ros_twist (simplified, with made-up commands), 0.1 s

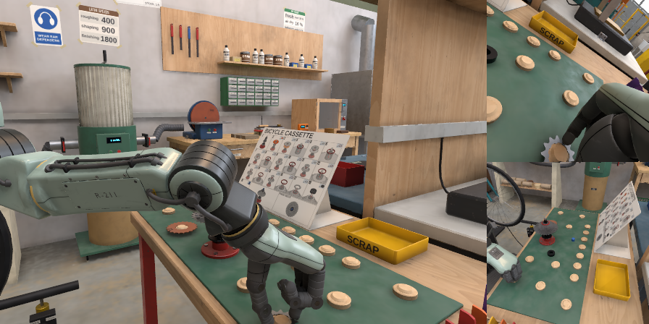R 634 -228 29, 1 0 -100, 99 11 1, 15, tips 19 31 149, 20 78 150, 8 53 89, -14 49 79. Base. Camera 456 -625 340, 27 95 -18, 96 -28 0

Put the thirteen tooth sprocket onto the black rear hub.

twist: {linear: {x: 0.000, y: 0.000, z: 0.000}, angular: {x: 0.00, y: 0.00, z: 0.00}}
gripper: {position: 0.000}
thumb: {thumb_x: 0.004, thumb_y: 0.034, thumb_z: -0.011}
index: {index_x: 0.004, index_y: -0.027, index_z: -0.015}
middle: {middle_x: 0.000, middle_y: 0.000, middle_z: 0.000}
ring: {ring_x: 0.000, ring_y: 0.000, ring_z: 0.000}
cmd_vel: {linear: {x: 0.000, y: 0.000}, angular: {z: 0.00}}
